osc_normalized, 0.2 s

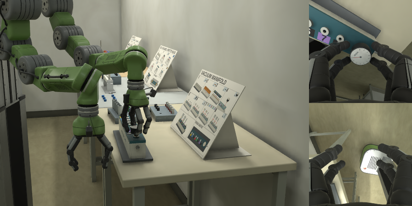R 367 -462 934, 0 0 -100, -96 -27 0, 68, tips 18 -42 146, 18 42 146, -18 42 146, -18 -42 147. L 475 -201 961, 0 0 -100, 68 -74 0, 40, tips 18 28 146, 18 -28 146, -18 -28 147, -18 28 146. Base. Camera 634 -1548 1384, -7 97 -23, 100 7 0

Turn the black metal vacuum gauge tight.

[0.000, 0.000, 0.000, 0.000, 0.000, 0.000, -0.08, 0.000, 0.000, 0.000, 0.000, 0.000, 0.000, 0.000, 0.000, 0.000, 0.000, 0.000, 0.000, 0.006, 0.002, -0.001, 0.000, -0.001, 0.614, 0.36, 0.000, 0.000, 0.000, 0.000, 0.000, 0.000, 0.000, 0.000, 0.000, 0.000, 0.000, 0.000, 0.000, 0.000, 0.000]
